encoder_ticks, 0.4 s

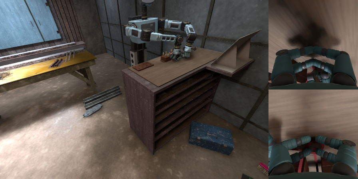R joints 87 0 -100 65 -89 79 -19, 499 50 887, 0 0 -100, -10 -99 0, 9, tips 19 -13 109, 19 12 109, -19 13 109, -19 -13 109. L joints 84 37 -94 82 -82 78 12, 517 150 890, -11 -18 -98, 87 -50 0, 0, tips 19 4 107, 19 -5 107, -19 -5 108, -19 5 108. Torso joints 697. Base. Camera 1291 -927 1403, -71 41 -57, 54 83 -8
3033,2050,910,2787,1035,2952,1829,9,19,-13,109,19,12,109,-19,13,109,-19,-13,109,2999,2474,974,2976,1116,2936,2189,0,19,4,107,19,-5,107,-19,-5,108,-19,5,108,697,0,0,2048

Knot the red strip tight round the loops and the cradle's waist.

3030,2057,906,2798,1031,2946,1831,0,19,-5,109,19,5,109,-19,6,109,-19,-6,109,2999,2473,974,2974,1116,2936,2189,0,19,-7,97,19,13,91,-19,12,91,-19,-12,91,697,0,0,2048
